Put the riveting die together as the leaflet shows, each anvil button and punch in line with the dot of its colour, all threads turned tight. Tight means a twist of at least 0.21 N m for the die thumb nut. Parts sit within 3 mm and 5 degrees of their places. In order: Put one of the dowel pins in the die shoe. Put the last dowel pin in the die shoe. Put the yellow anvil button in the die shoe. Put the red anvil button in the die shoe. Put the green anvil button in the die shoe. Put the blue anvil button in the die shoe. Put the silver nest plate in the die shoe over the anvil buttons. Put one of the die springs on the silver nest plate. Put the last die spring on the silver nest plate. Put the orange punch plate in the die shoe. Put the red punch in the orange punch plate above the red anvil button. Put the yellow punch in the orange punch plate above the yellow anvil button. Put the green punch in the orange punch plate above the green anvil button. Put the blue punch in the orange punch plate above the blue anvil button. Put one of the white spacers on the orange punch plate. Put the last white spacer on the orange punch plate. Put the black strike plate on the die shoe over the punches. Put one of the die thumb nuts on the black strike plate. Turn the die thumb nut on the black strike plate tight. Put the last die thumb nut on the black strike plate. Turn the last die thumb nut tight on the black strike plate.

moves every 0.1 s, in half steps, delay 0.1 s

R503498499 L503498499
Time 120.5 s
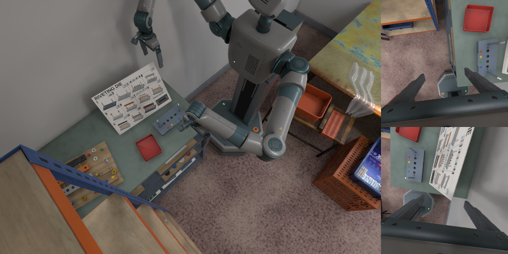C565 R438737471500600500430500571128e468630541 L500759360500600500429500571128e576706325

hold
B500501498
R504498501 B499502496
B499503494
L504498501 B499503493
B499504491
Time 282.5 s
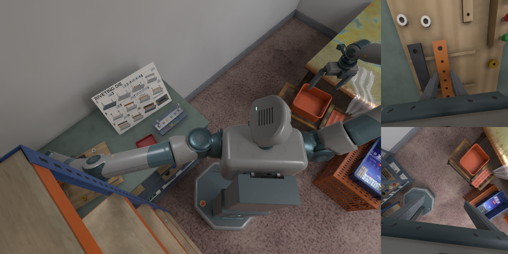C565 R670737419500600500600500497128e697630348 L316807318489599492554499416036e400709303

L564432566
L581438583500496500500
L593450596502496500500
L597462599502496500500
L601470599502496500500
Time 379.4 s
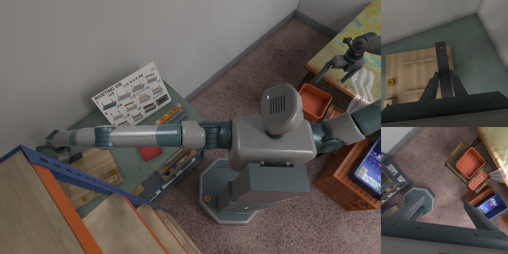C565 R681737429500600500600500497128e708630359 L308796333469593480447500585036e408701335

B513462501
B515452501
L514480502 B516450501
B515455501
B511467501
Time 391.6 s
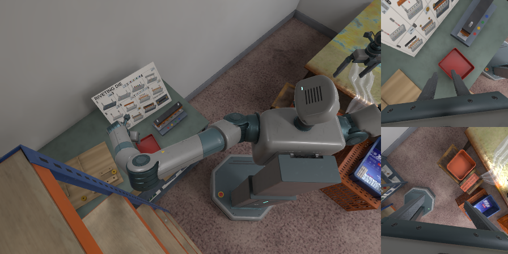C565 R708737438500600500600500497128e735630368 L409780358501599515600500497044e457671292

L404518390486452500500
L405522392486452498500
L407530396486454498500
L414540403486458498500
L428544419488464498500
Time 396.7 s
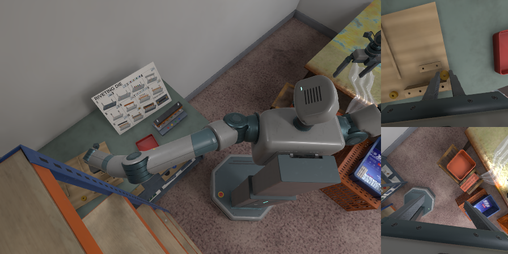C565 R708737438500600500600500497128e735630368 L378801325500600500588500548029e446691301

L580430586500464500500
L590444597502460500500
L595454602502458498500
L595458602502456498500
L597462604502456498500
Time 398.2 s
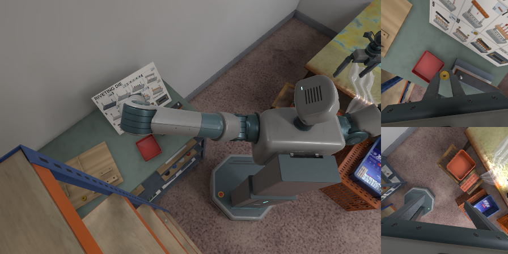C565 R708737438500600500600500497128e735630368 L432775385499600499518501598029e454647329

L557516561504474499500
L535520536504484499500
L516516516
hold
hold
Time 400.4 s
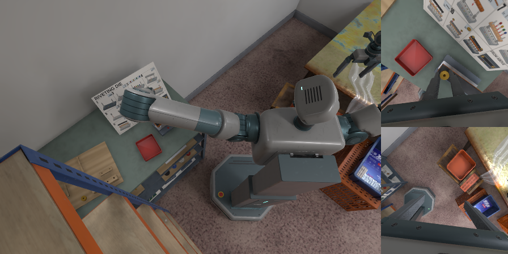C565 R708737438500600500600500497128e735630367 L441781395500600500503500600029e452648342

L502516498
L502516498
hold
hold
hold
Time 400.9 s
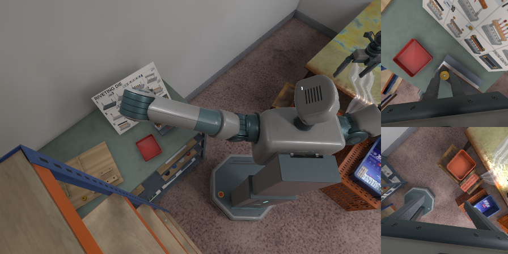C565 R708737438500600500600500497128e735630367 L441783395500600500503500600029e451649343

hold
hold
L500504498500544500500
L500502498500588500500
L500502498500624500500
L500500498500638500500
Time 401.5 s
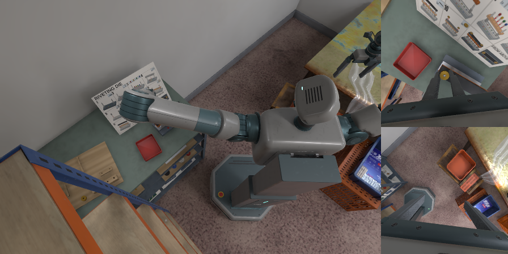C565 R708737438500600500600500497128e735630367 L441783395500600500529500596029e449652340

L500500498500642500500
L500500498500644500500
L500500498500644500500
L500500498500644500500
L500500498500642500500
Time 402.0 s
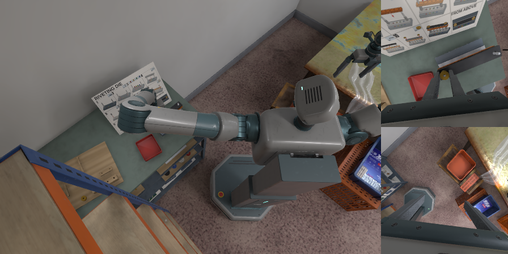C565 R708737438500600500600500497128e735630367 L441783395500600500592500539029e447657334

L500500498500642498500
L500500498500642498500
L498500498500644498500
L498500498502644500500
L498500498502644500500
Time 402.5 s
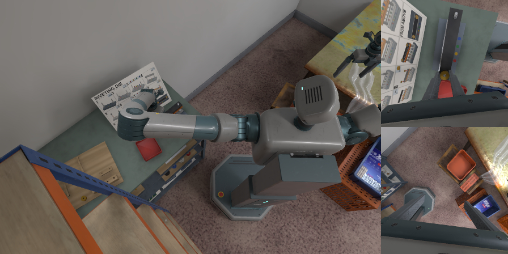C565 R708737438500600500600500497128e735630367 L441783395501600499583499444029e446662330

L498500498502644500500
L498500498500642500500
L498500498500642500500
L498500498500642500500
L498500500500644500500
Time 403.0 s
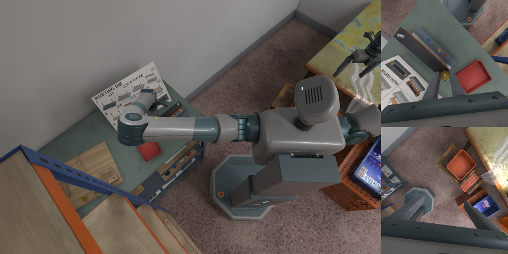C565 R708737438500600500600500497128e735630368 L441783395500600499489499401029e444666327

L498500500500644500500
L498500500502644500500
L498500500502636500500
L498500500502600500500
hold
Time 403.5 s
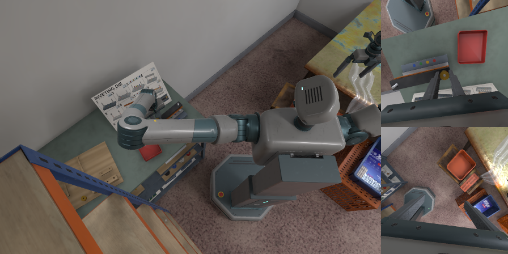C565 R708737438500600500600500497128e735630368 L441784395500600499412500453029e444668325

hold
hold
hold
L498500500500502500500
hold
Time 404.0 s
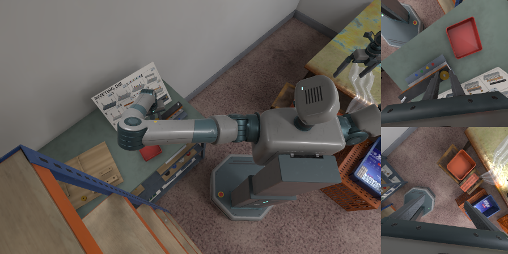C565 R708737438500600500600500497128e735630368 L441784395500600499405500468029e444668325

hold
hold
L498500500502456500512
L498500500502412502500
L500500500500376502500
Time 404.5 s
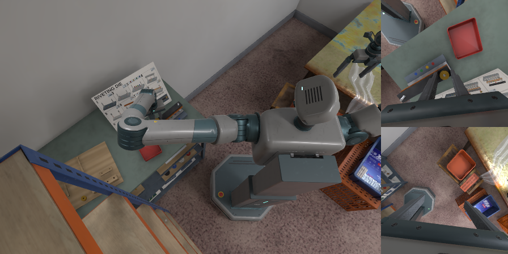C565 R708737438500600500600500497128e735630368 L441784395500600499409500459041e444668325

L502498498500364502500
L504498497500362500500
L502498498500360500500
L502498498500360500500
L502498498500360500500
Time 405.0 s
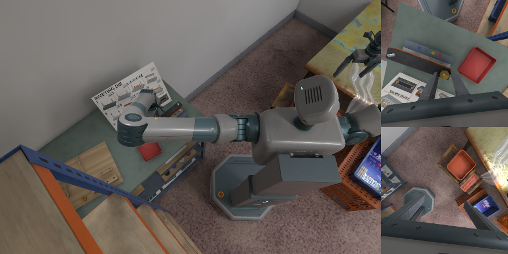C565 R708737438500600500600500497128e735630367 L441784395501600499489499401041e444665328

L502498498500360502500
L502498498500360502500
L502498498500360502500
L502498498500360500500
L502498498500358500500
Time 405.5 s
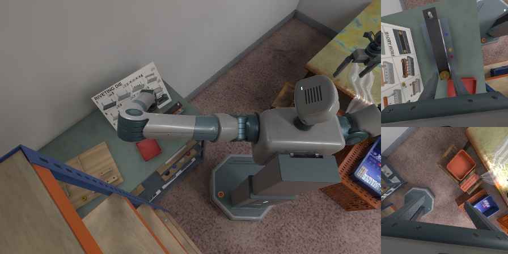C565 R708737438500600500600500497128e735630367 L441784395500600500577500436041e446661331

L502498498500358500500
L500498498500360500500
L502498500500360500500
L502496498500360500500
L502496498500360500500
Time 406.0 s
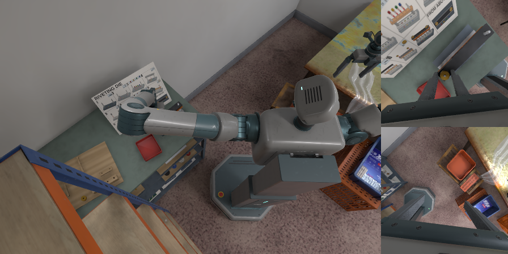C565 R708737438500600500600500497128e735630367 L441784395500600500596500528041e447657335

L502498498500360500500
L502498498500360500500
L500498498500360500500
L500498498500360500500
L502498498500360500500
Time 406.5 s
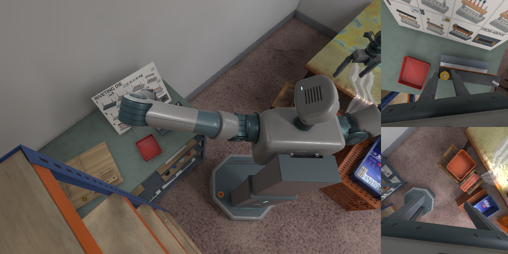C565 R708737438500600500600500497128e735630367 L441784395500600500539500592041e449653339

L502498498500366500500
L502498498500402500500
hold
hold
hold
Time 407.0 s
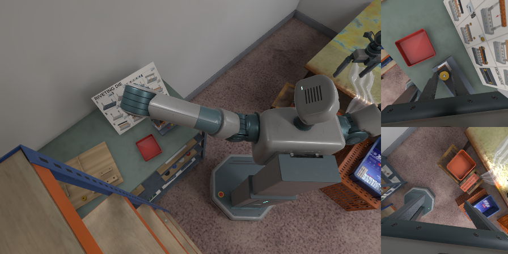C565 R708737438500600500600500497128e735630367 L441784395500600500469500595041e452648346

hold
hold
L502498498500544500475
L502498498500588500500
L502498498500624500500
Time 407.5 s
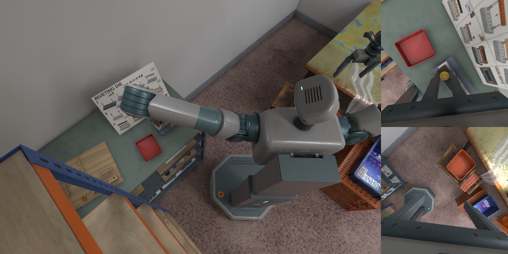C565 R708737438500600500600500497128e735630367 L441784395501600500478500598028e451648346

L502498498500636500500
L502498498500638500500
L502498498500640500500
L502498498500640500500
L502498498500640498500
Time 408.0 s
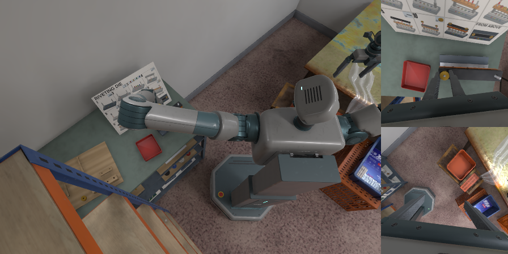C565 R708737438500600500600500497128e735630367 L441784395500600499566500575028e448654338

L502498498500640498500
L502498498502640498500
L502498498502640500500
L500498498502640500500
L500498498500640500500
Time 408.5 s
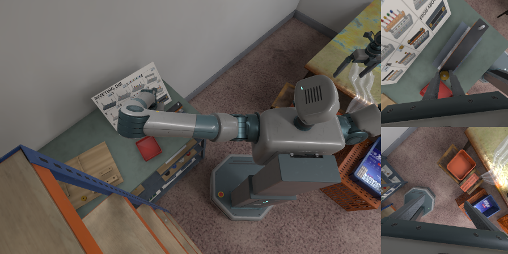C565 R708737438500600500600500497128e735630367 L441784395500600500599500487028e446660332

L500498498500640500500
L500498498500640500500
L500498498500642500500
L500498498500642500500
L500498498500642500500
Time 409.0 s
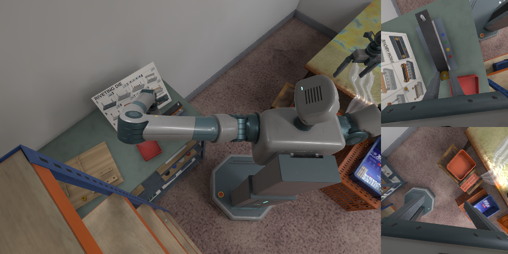C565 R708737438500600500600500497128e735630367 L441784395500600500535500406027e445664328

L500498498500640498500
L500498498500640498500
L500498498500640498500
L500498498502640500500
L500498498502640500500
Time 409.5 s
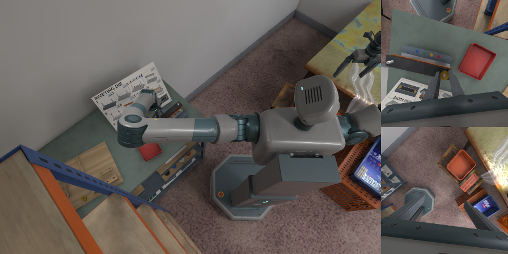C565 R708737438500600500600500497128e735630367 L441784395500600499442500419027e444667326

L500500498502634500500
L500498500502598500500
hold
hold
L500498500500506498500
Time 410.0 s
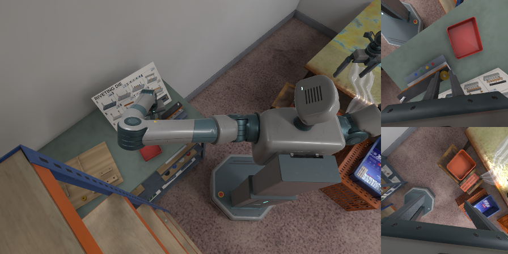C565 R708737438500600500600500497128e735630367 L441784395500600500406500467027e444668325

hold
hold
hold
hold
L500498500502454500514
L500498500500412500500
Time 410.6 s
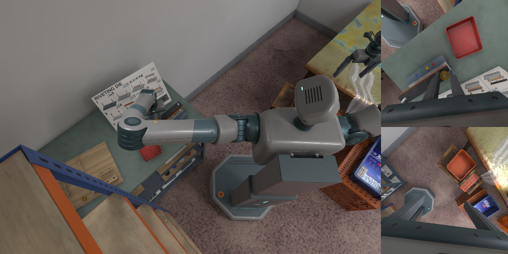C565 R708737438500600500600500497128e735630368 L441784395500600499405500469027e444669325

L500498498500376500500
L502498498500364500500
L502498498500360502500
L504498497500360502500
L502498498500360502500
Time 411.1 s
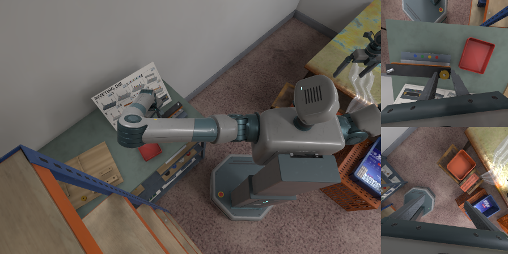C565 R708737438500600500600500497128e735630367 L441784395501600500452500412041e444666327

L502498498500360500500
L502498498500360500500e501490510
L502498498500360500500
L502498498500360502500
L502498498500358502500
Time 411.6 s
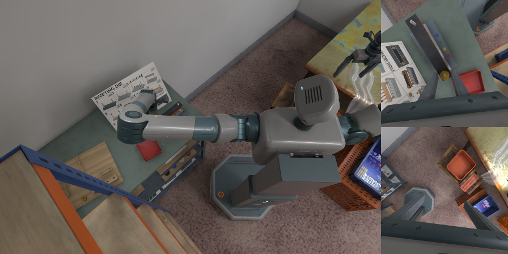C565 R708737438500600500600500497128e735630368 L441784395500600500546500411041e445663329

L502498498498358500500
L502498500500360500500
L500498498500360500500
L502498498500360500500
L502498498500360500500
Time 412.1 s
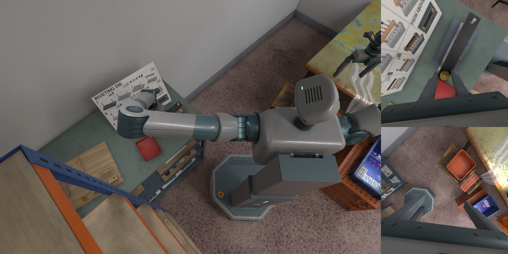C565 R708737438500600500600500497128e735630368 L441784395500600500599500489041e446660332

L502498498500360500500
L502498498500360502500
L500498498500360502500
L502498498500360500500
L502498498500360500500
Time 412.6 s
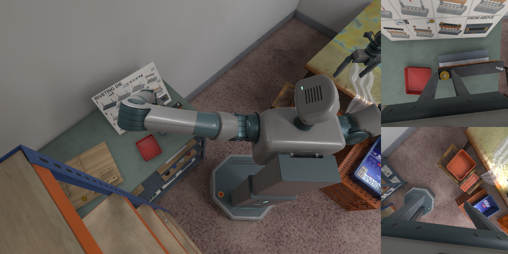C565 R708737438500600500600500497128e735630368 L441784395500600500556501583041e448654338

L502496498500360500500e516468540
L502496498500366500500
L502496498500402500500
L502498500
hold
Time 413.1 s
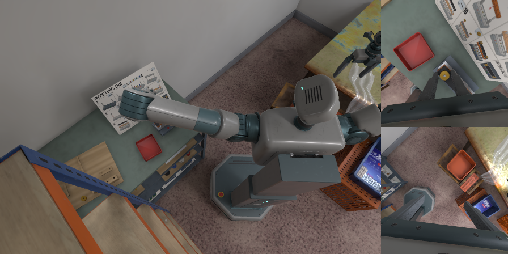C565 R708737438500600500600500497128e735630368 L441784395500600499473501596041e451649345

hold
hold
hold
L502498498500544500475
L501498496500586500500
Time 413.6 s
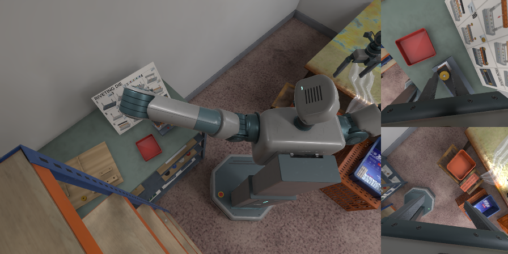C565 R708737438500600500600500497128e735630367 L441784395501600500468501595041e451649345

L501498496500622500500
L500498498502636500500
L502498498502640500500
L502498498502640500500
L502498498500640500500
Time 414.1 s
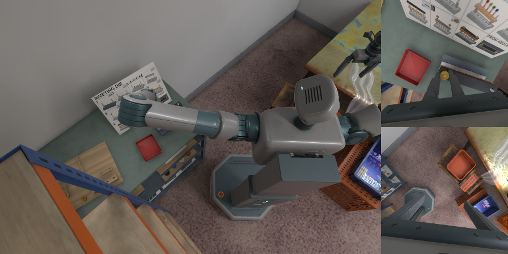C565 R708737438500600500600500497128e735630367 L441784395500600499541500591027e448654338

L502498498500640498500
L502498498500640498500
L499498496500640498500
L499498496500640498500
L499500496500640498500
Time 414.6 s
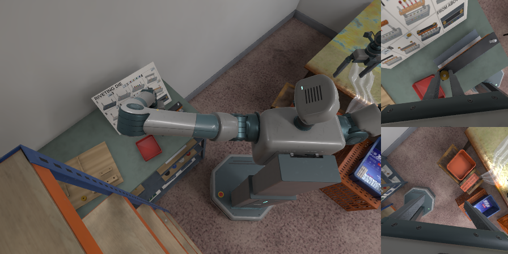C565 R708737438500600500600500497128e735630367 L441784395500600499599500516027e446659333

L499500496500640498500
L499500496500640498500
L500500498500642498500
L499500496500642498500
L499500496500640498500
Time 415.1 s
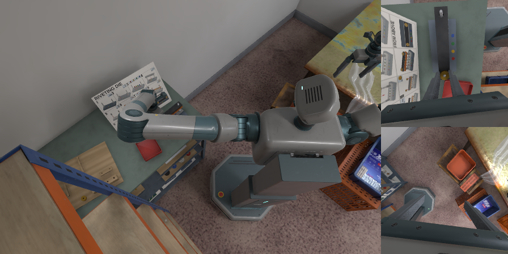C565 R708737438500600500600500497128e735630368 L441784395500600500568500427027e445663329

L499500496500640500500
L500500498500640500500
L500500498500640500500
L500500498500640500500
L500500498500640498500
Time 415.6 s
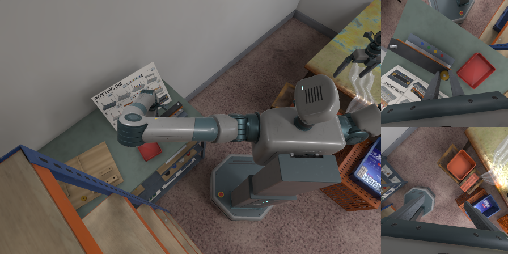C565 R708737438500600500600500497128e735630368 L441784395500600500468500405027e444667327

L500500498500640498500
L500500498500634498500
L500500498502598498500
hold
hold
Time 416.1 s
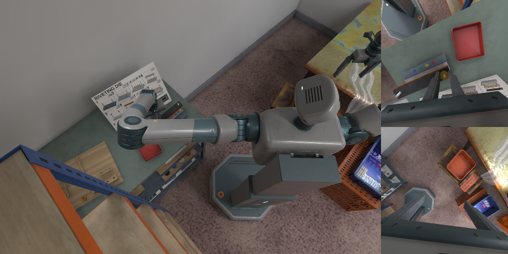C565 R708737438500600500600500497128e735630368 L441784395500600499408500460027e444668326

L500498498500506500500
hold
hold
hold
L500498498500456500514
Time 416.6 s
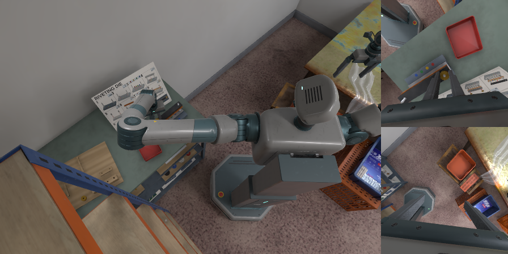C565 R708737438500600500600500497128e735630368 L441784395500600500405500469027e444668325

L500498498500412500500
L502498498500376500500e501496508
L502498498500364502500
L502498500500360502500
L502498498500360502500
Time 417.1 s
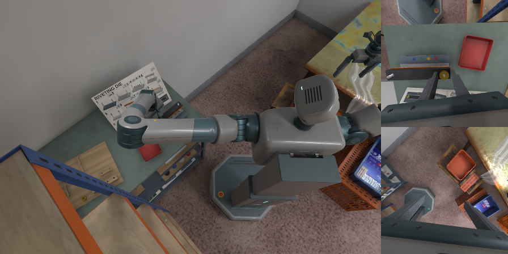C565 R708737438500600500600500497128e735630368 L441784395500600500452500412041e444667326

L502498498500360500500
L502498498500360500500
L502498498500360500500
L502498498500360500500
L502498498500360502500
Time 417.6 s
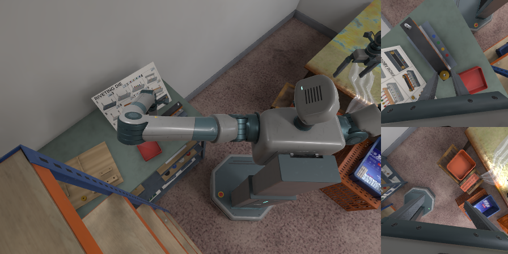C565 R708737438500600500600500497128e735630368 L441784395500600500537500407041e445664328

L502496498500360502500
L502496498498360500500
L502496498500360500500
L500498498500360500500
L502498498500358500500
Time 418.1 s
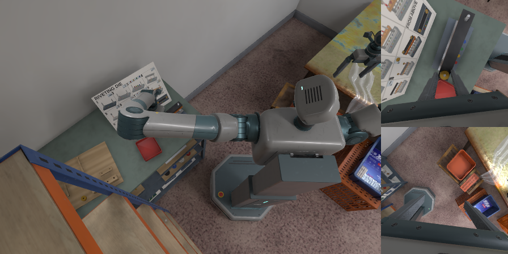C565 R708737438500600500600500497128e735630368 L441784395500600500598500479041e446661331

L502498498500358500500
L502498498500360500500
L502498500500360502500
L502498498500360502500
L502498498500360500500
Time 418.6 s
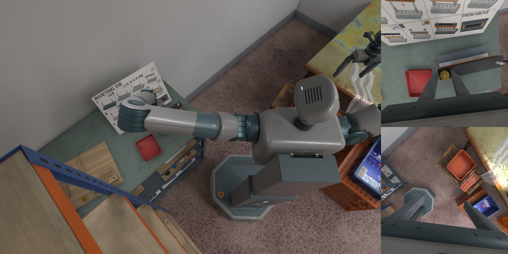C565 R708737438500600500600500497128e735630368 L441784395500600500571500570041e447656335

L502498498500360500500
L500496498500360500500
L500496498500366500500
L502496498500402500500
L502498500
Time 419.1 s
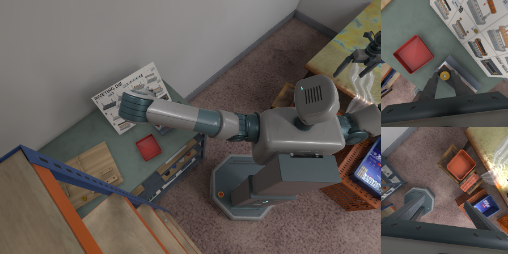C565 R708737438500600500600500497128e735630367 L441784395500600499477501597041e450650343

hold
hold
hold
hold
L502498498500544500475
L502498498500588500500
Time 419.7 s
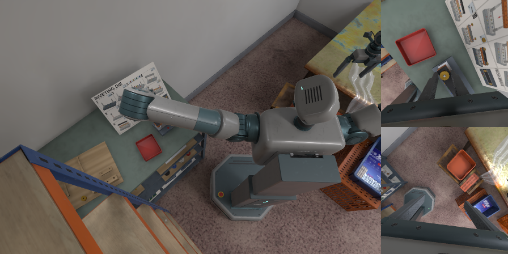C565 R708737438500600500600500497128e735630367 L441784395501600500469501595041e450650343

L502498498502624500500
L502498498502636500500
L502498498502638500500
L502498498500640500500
L502498498500640500500
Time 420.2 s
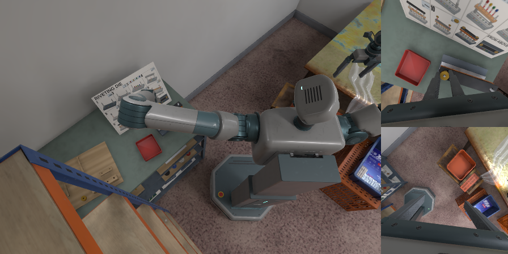C565 R708737438500600500600500497128e735630367 L441784395500600500541500591027e448655337

L501498496500640498500
L501498496500640498500
L501498496500640498500
L501498496500640498500
L501498496500640498500
